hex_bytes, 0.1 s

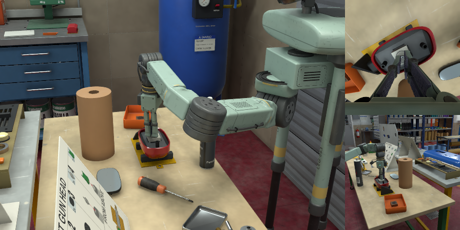R -67 596 1252, 0 100 0, -22 0 -97, 7. Base. Camera 690, 0 39 92, 100 -1 0

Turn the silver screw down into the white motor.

8007FB8008008018EBFFF800800800
